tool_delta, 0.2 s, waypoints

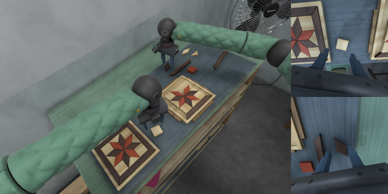R 50 609 702, 1 100 -1, -79 1 61, 45. L -41 557 291, 0 100 0, 91 0 41, 57. Camera 668, -10 79 60, 99 13 0

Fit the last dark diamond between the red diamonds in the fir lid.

R498504503499499500500 L500500500
